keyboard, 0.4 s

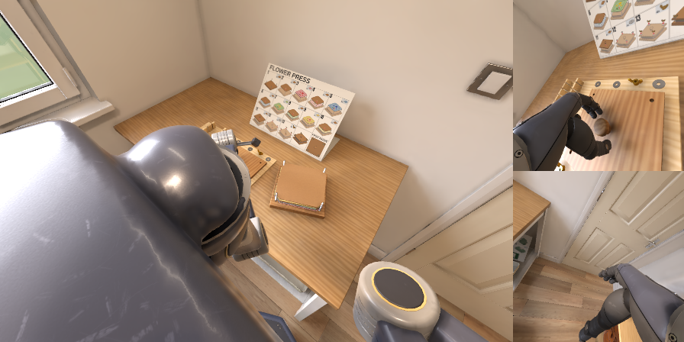R 466 453 -89, 0 100 0, 85 0 53, 96, tips 15 -12 123, 21 106 124, 4 106 125, -13 107 122, -28 104 102. L -96 659 609, 0 100 0, 11 -1 -99, 50, tips 15 -15 125, 24 -79 125, 6 -80 125, -10 -40 66, -21 -39 60. Base. Head 58 50. Camera 1507, 0 77 64, 100 0 0

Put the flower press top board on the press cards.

L> f1 x4 thumb 0 -4 0 index 0 4 0 middle 0 3 0
